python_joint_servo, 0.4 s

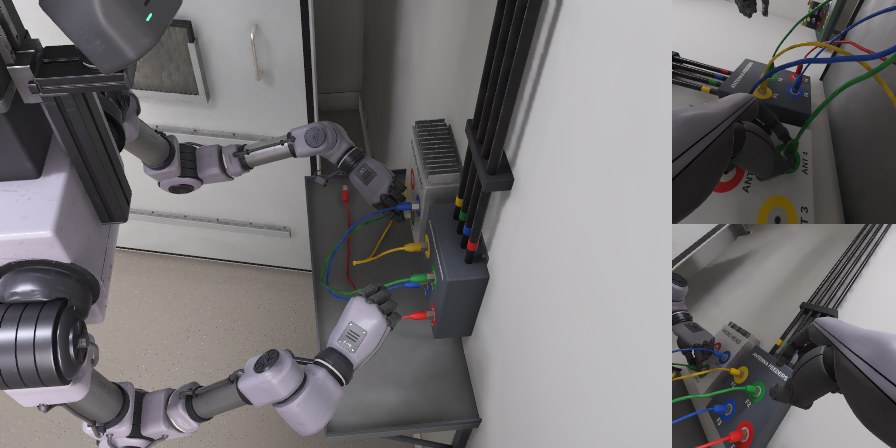R joints -2 -6 130 60 -59 -50, 490 -59 274, 58 60 -56, 34 44 83, 13, tips 15 27 125, 22 67 126, 5 43 74, -11 40 66, -27 38 59. L joints 8 22 103 72 -55 -88, 575 243 137, 70 -17 -69, -17 90 -39, 3, tips 15 -34 124, 21 -59 125, 5 -45 62, -12 -43 56, -28 -40 51. Torso joints 557. Base. Camera 379 -616 1211, 4 62 -79, 100 -8 -1
right.servo_j([-0.034, -0.105, 2.271, 1.051, -1.037, -0.870])
right.gripper.move(0.013)
right.move_thumb(0.015, 0.027, 0.125)
right.move_index(0.022, 0.067, 0.126)
right.move_middle(0.005, 0.043, 0.074)
right.move_ring(-0.011, 0.040, 0.066)
right.move_little(-0.027, 0.038, 0.059)
left.servo_j([0.136, 0.383, 1.795, 1.259, -0.967, -1.536])
left.gripper.move(0.003)
left.move_thumb(0.015, -0.034, 0.124)
left.move_index(0.021, -0.059, 0.125)
left.move_middle(0.005, -0.045, 0.062)
left.move_ring(-0.012, -0.043, 0.056)
left.move_little(-0.028, -0.040, 0.051)
torso.move(0.557)
base.move(0.000, 0.000, 0.000)

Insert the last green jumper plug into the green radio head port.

right.servo_j([-0.026, -0.105, 2.265, 1.051, -1.037, -0.871])
right.gripper.move(0.014)
right.move_thumb(0.014, 0.027, 0.125)
right.move_index(0.022, 0.066, 0.126)
left.servo_j([0.189, 0.365, 1.744, 1.250, -0.983, -1.549])
left.gripper.move(0.000)
left.move_thumb(0.018, -0.058, 0.115)
left.move_index(0.019, -0.037, 0.115)
left.move_middle(0.005, -0.045, 0.063)
left.move_ring(-0.012, -0.043, 0.055)
left.move_little(-0.027, -0.040, 0.051)
